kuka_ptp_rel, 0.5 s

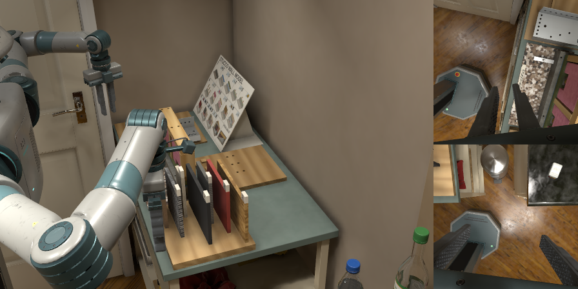R joints 109 59 -89 129 -71 97 -108, 439 -282 380, 0 0 -100, 0 -100 0, 128. L joints 84 106 -76 134 -83 95 -32, 296 530 293, 0 0 -100, 87 49 0, 26. Torso joints 836. Base. Camera 455 -1240 1146, 11 85 -51, 99 -15 -4

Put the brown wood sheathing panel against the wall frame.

R: PTP_REL {A1 0.11, A2 0.09, A3 0.07, A4 0.27, A5 0.11, A6 0.01, A7 0.19}
L: PTP_REL {A1 -1.51, A2 -19.54, A3 2.72, A4 0.41, A5 -0.73, A6 2.26, A7 14.95}
